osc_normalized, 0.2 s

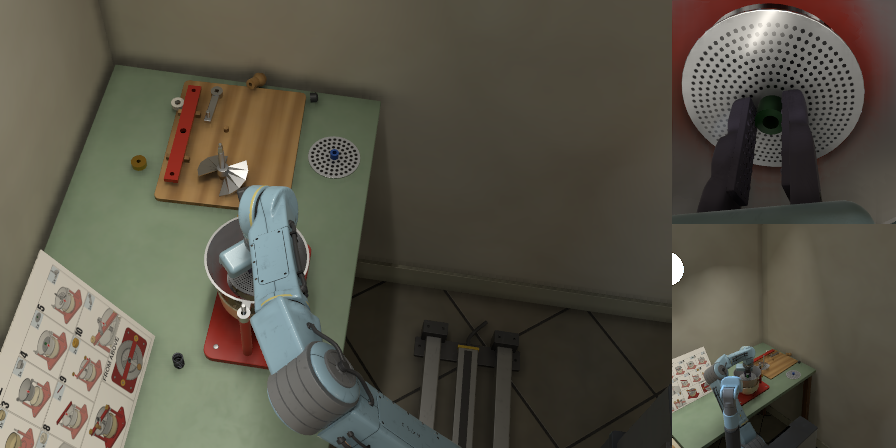R 500 -363 137, 12 -13 -98, -71 -70 1, 17. Base. Camera 320 416 1473, 4 -55 -84, -99 -14 4

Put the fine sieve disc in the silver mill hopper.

[0.002, 0.004, -0.097, 0.000, 0.000, 0.000, 1.00, 0.000, 0.000, 0.000]
